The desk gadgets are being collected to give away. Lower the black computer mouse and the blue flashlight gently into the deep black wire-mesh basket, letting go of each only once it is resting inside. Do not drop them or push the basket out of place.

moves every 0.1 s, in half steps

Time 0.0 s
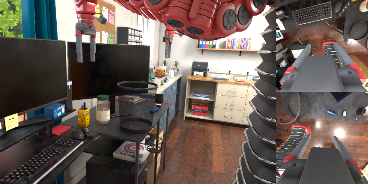C512 R553516610500600500535500594080e554453561 L447516460500600500535500594080e485454429

R501498498 L504498498
R501506503502494501500
R498518511503486499495e496520507
R496534519505476499500 L501498498
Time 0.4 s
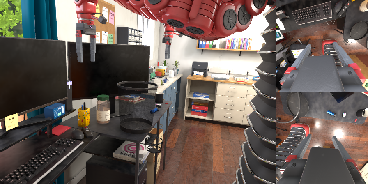C512 R553518611500600501530499595075e554454562 L448516460500600500535500594080e485454429

R493546528508466498496e497552512 Le495494504
R490556533510460499500e499560513 Le497492505
R490562538511456497497
R489564540512454500500e504560514 Le498494503
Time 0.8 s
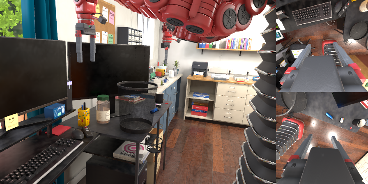C512 R551527617501600505508495600068e554463564 L447516460500600500535500594080e485453429

R489564540512454500497e505556512 Le498496503
R487564539512454503500e506550510 Le498494503
R487564539512454503496 Le495504504
R485564538514452504500
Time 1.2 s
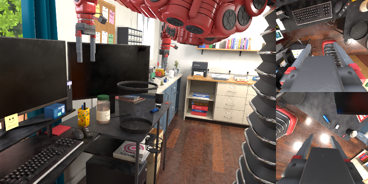C512 R549539623499599511482489598061e555471566 L447516460500600500535500594080e485453429

R485564538513452505497
R485562538513454505500
R485562538513454505497
R483564537512454507500
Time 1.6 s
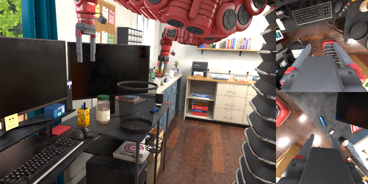C512 R546550630493599516457483589055e557475570 L447516460500600500535500594080e485454429

R486562536512454507496
R486562536511454509500
R486562536513454510497
R485560533511454509500
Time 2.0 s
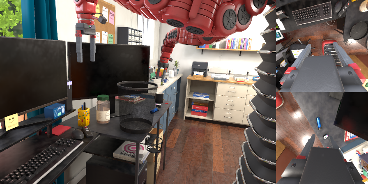C512 R544561636484597518436476573048e560480575 L447516460500600500535500594080e485454429

R486558531510456510500
R488550528508460509500
R492542521507468508500
R495528513506478506500
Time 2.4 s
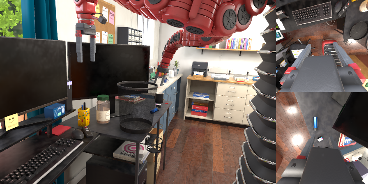C512 R542570641477596517423471557048e565486582 L447516460500600500535500594080e485454429

hold
hold
R500496496
R500496496
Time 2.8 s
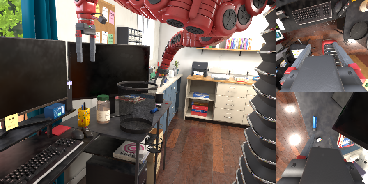C512 R542571642475595518421469554048e566487583 L447516460500600500535500594080e485454429

hold
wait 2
R502494497
hold
R500494496
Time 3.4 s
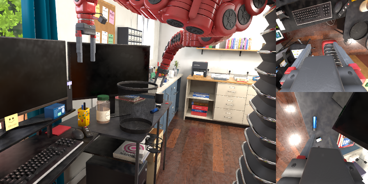C512 R542571641475595518422469554048e566487583 L447516460500600500535500594080e485454429

hold
hold
R502496497
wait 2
R502504497e499514502 L502506497e498506503
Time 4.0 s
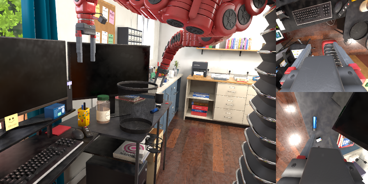C512 R541571641475595518422469554048e566487583 L447516460500600500535500594080e485454429

R501516498e499526502 L502518497e498518503
R502534497e499542502 L502534497e499534502
R501548498e499556502 L504550498e498552503
R501560498e499566502 L501562498e498562503
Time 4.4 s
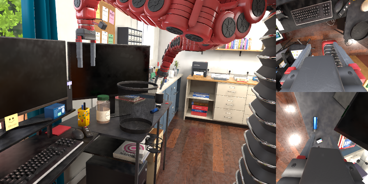C512 R541577641475595518421469554048e566492583 L448522460500600500535500594080e485459429

R501572498e501574503 L501572498e498570503
R502568497e501570503 L502568497e498566503
R502562497e499566502 L504564498e499564502
R502550497e498560499 L504554498e498558503
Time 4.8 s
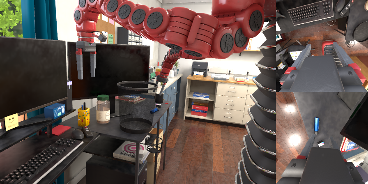C512 R541589641475595517421469554048e566504583 L447534460500600500535500594080e485470429

R502538497e498546499 L504542498e499542502
R502528497e500534500 L502528497e499528502
R502530497e499534502 L501528498e498528503
R504536498e499542502 L502536497e498534503
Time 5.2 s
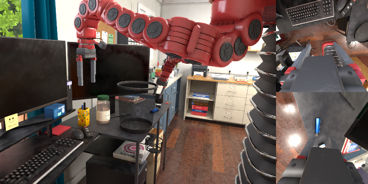C512 R542595641475595518422469554048e566510583 L448540460500600500535500594080e485476429

R501544498e499552502 L501546498e498546503
R501550498e499558502 L502552497e498552503
R499548497e497556501 L503550499e497554505
R501538498e497546501 L504538498e498546503
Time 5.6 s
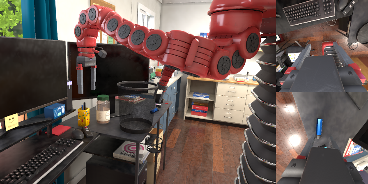C512 R542604641475595518422469554048e566519583 L448549460500600500535500594080e485485429

R501520498e496532500 L502522497e495532504
Re497516501 Le497516501
hold
hold
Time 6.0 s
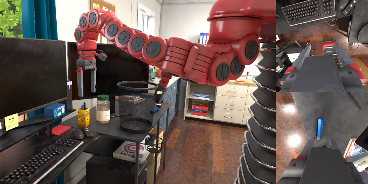C512 R542605641475595518422469554048e566522583 L448550460500600500535500594080e485489429

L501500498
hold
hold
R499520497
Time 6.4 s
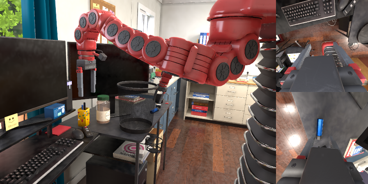C512 R542606641475595518422469554048e566522583 L447551460500600500535500594080e485489429

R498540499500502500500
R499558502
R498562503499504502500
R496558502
